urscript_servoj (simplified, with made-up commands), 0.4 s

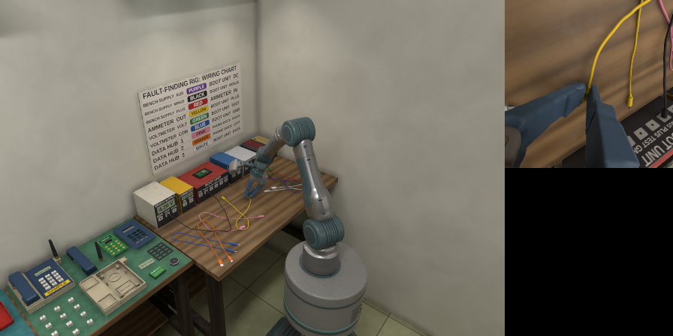R joints 25 27 110 34 42 -9, 554 -138 19, 26 29 -92, 60 70 39, 8. Torso joints 23. Base. Camera -455 1008 1087, 56 -66 -51, -77 -64 -1
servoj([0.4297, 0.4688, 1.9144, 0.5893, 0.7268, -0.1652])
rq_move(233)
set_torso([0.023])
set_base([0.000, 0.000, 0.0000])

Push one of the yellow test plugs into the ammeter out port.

servoj([0.4284, 0.4796, 1.9075, 0.5751, 0.7281, -0.1446])
rq_move(241)
set_base([0.000, 0.000, -0.0004])
